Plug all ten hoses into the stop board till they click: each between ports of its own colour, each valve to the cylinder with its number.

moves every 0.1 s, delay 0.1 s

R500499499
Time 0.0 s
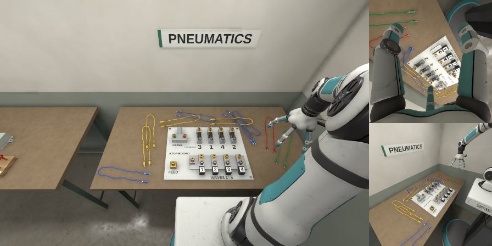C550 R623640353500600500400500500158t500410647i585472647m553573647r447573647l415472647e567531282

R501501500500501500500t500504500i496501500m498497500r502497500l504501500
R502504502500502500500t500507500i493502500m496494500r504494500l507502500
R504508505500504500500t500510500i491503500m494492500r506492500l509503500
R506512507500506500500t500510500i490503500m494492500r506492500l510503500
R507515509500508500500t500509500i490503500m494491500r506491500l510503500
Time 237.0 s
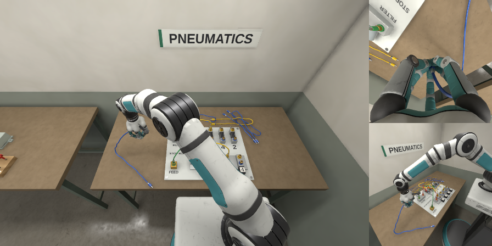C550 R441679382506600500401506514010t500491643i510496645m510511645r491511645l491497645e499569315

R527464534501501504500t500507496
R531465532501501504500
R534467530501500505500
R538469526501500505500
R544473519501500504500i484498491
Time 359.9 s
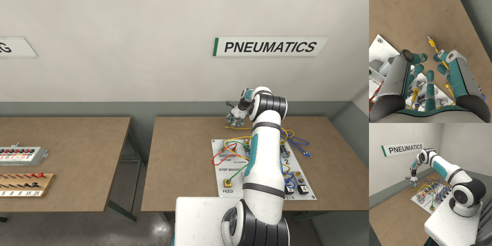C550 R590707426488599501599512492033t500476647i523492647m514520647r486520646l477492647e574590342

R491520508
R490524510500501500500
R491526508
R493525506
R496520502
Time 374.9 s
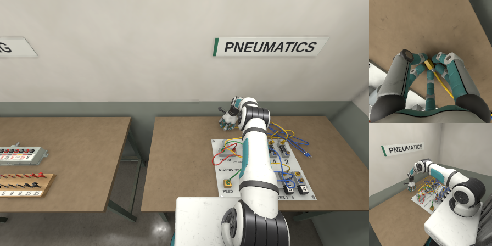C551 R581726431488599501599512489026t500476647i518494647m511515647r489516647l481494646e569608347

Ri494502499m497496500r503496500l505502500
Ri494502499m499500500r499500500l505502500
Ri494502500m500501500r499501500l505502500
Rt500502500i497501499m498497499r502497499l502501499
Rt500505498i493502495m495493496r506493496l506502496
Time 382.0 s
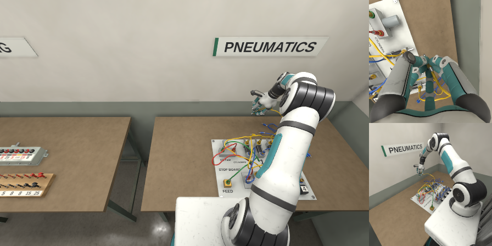C550 R618669417478596515590514542011t500483645i509495646m508507645r491508645l488495646e586568326

R540483470514473499500
R534485464515473498500
R524488458515473497500
R514491454516473497500
R503496451516474496500
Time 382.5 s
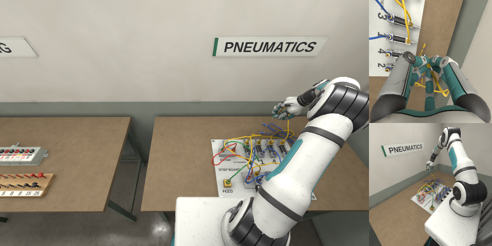C550 R638660400469591527557495582011t500483645i509495646m508507645r491508645l488495646e595561313

R494500450516475495500
R489502451516476495500
R487503451517476495500
R487503450517477494500
R487503449517478493500
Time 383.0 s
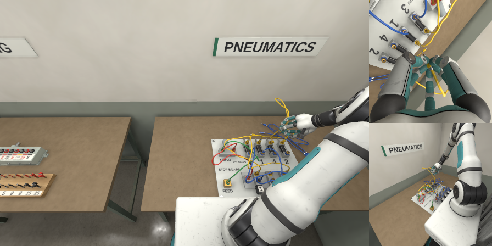C550 R635660374461583539513463592011t500483645i509495646m508507645r491508645l488495646e595549297

R486505448517479493500
R487508448516480493500
R489514451515482493500
R491523457514483493500
R496536470513485494500
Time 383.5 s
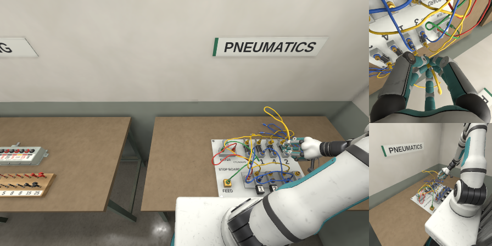C550 R629665346455575548474437573011t500483645i509495646m508507645r491508645l488495646e595543284

R501546483511488495500
R504549492507493497500
R503547496502497498500
R501540498
R499531499500500499500
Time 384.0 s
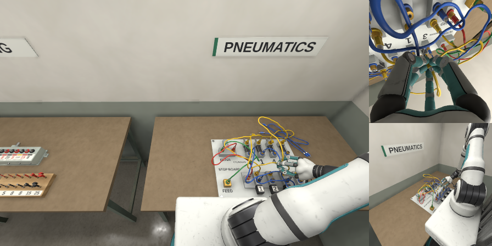C550 R628689337451570552458429556011t500483645i509495646m508507645r491508645l488495646e611557285

R499521499
R500514499
hold
R499501500
hold
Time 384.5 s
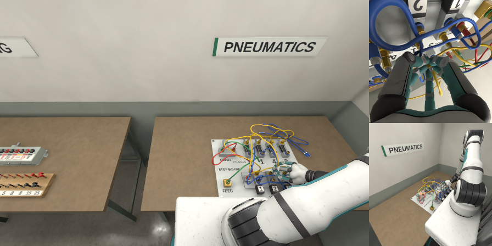C550 R629700337451570552457429556011t500483645i509495646m508507645r491508645l488495646e617565287

hold
hold
hold
hold
R498504500499500499500
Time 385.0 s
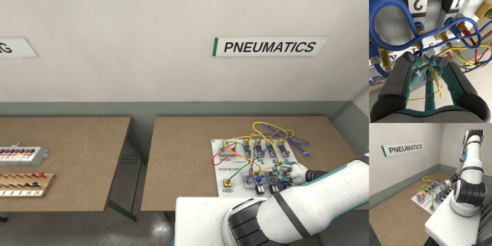C550 R629700337452570552457429556011t500483645i509495646m508507645r491508645l488495646e617564287

R498508500499500498500
R498509500499500498500
R498508500
R498507500
R499507499
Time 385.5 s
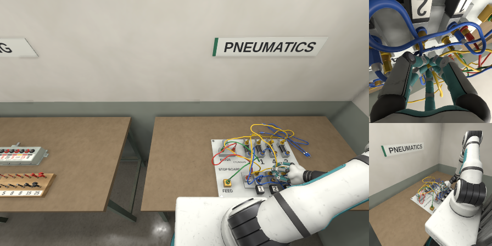C550 R629703337453572551455431557011t500483645i509495646m508507645r491508645l488495646e618566289

R499506499
R499505500
R499505500
R498505500
hold
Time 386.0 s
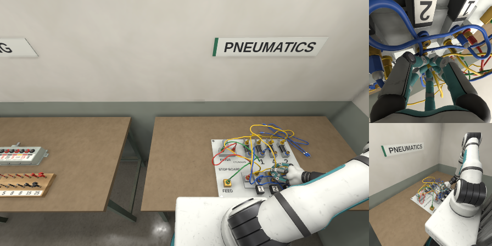C550 R629706337453572551455431557011t500483645i509495646m508507645r491509645l488495646e619568289

hold
R498506500
R498508500
R498508500
R498508500
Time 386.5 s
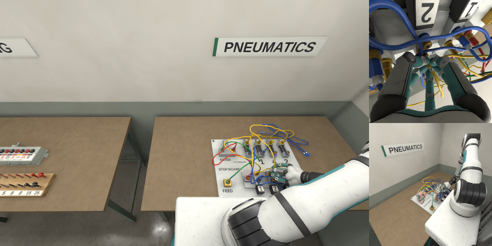C550 R629707337453572551455431557011t500483644i509495645m508507645r491509645l488496646e620569290

hold
hold
hold
hold
hold
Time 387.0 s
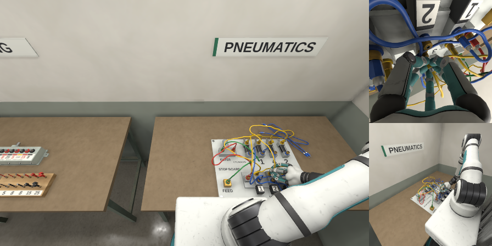C550 R629707337453572552455431556011t500484644i509496645m508507645r491509645l488496645e620569290

hold
R498503500
R498500499t500531473i456516448m471464449l544514449
R499500499500500501500t500525482i464513464m476471465r524470465l537512465
Rt500510495i487506489m490490489r511489489l515505489
Rt500498501i508500500m503507500r499506500l495499500
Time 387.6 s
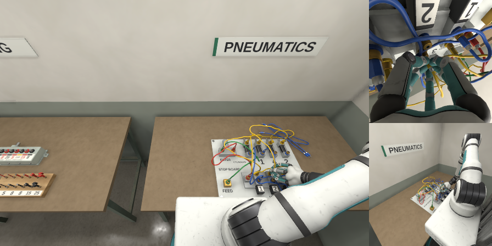C550 R629707337453572551455430556011t500483644i509495646m508507645r491509645l488495646e620569289

Rt500496502i511499501m504510501r497508501l492498501
Rt500495503i511498502m504510502r497508502l492498502
R498500500499500499500t500495503r497506501l492497502
R498500500495500495500i502499500m501502501r499502500l493497502
R499500501490500491500i499500500m500499500r500499500l494497502
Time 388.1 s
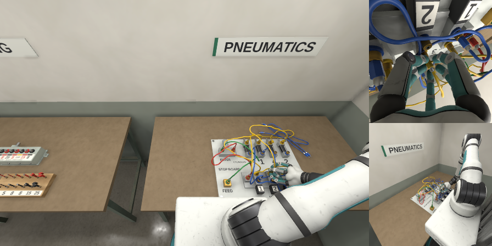C550 R628707337453572551455431557026t500480646i520494647m512517646r488517647l483495646e619569289

R499500501487500489500t500498501l495497502
R499500500488500489500
R500500500493500493500l496497502
hold
R500500499t500501499l497497502
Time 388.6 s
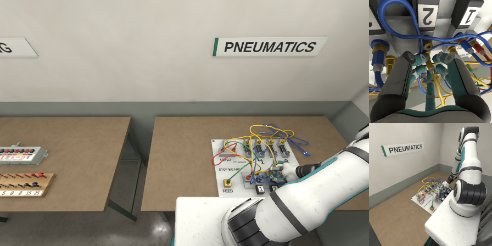C550 R629708336467587536445451568026t500478648i519494647m512517647r488516647l479494646e612561294

Rt500504499i498501500m499499500r501499500l499498501
Rt500507499i495502500m497496500r503496500l504500500
Rl505500500
Rt500505500i495502500m497496500r504495500l505500500
Rt500505500i494502500m497496500r500500499l504500501
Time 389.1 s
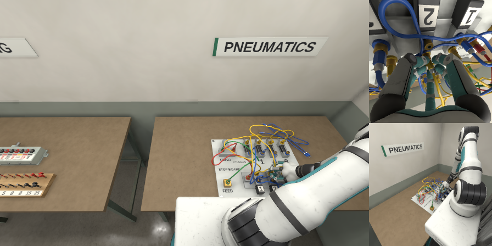C550 R629708336467587536445451568019t500484647i516495647m510514647r489515647l483496646e611561294

Rt500505500i494501500m497496500l504500501
Rt500500499i494502500m500500499l504500501
Rt500499499i493502499m500500499l499498500
Rt500509495i488504492m492489492r508490494l511502493
Rt500525485i469510473m479472475r520473477l531508476
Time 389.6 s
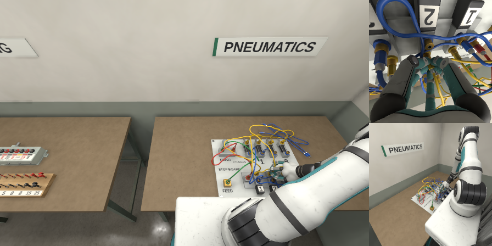C550 R629708336467587536445451568017t500486647i511497648m510513647r488515647l487497647e611561294

Rt500535472i457514450m472462454r528463457l544511455
Rt500536467i455514444m471461447r529462450l546512448
hold
Rl544512450
Rt500534469
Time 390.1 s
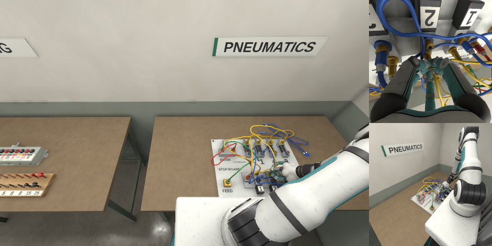C550 R629708336467587536445452568008t500492644i509498646m508509646r490512645l489498645e611561294

hold
hold
R498499500501500500500
R497499500502500499500
R497499500503500499500
R497500500503500499500
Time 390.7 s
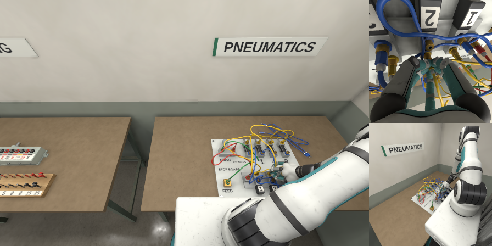C550 R629708336469587538444451567008t500492644i509498646m508509646r490512645l489498645e611561293

R497503501
R497507502
R496511502
R496513503
R495514504
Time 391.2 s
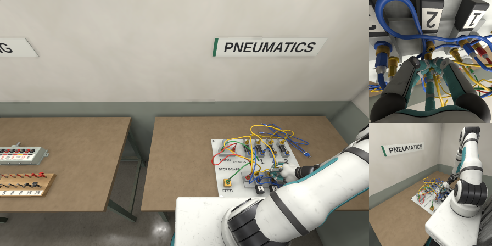C550 R629709337470587539444451566008t500493644i509499646m509510646r490512645l489500644e612561294

R495514504
R494514504
R494514505t500531471i456512447l544509451
R494514505
hold
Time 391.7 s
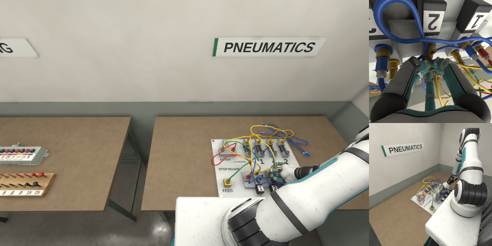C550 R630711337470587540444450566008t500494643i509500645m509510646r489512645l489500644e613563295

hold
R495507503
R496502502
R497499501
R498498501
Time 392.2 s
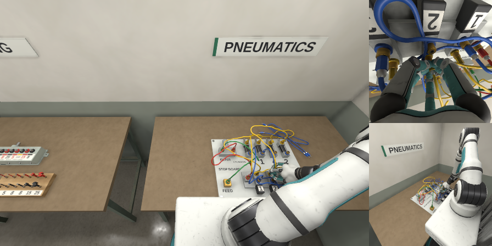C550 R629710336469587539444451566007t500494643i509500645m509510646r489511645l489500644e612562294

R498498501
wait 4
Rt500529475i458511453m472464454r528466457l541509457
R498499501t500516489i473507477m480475477r520476478l528505479
Rt500495500i499498497m496497496r506496497l503498498
Rt500485503i512494501m504508501r498507501l490494502
Rt500482503i515493501m505511500r497509501l487493502
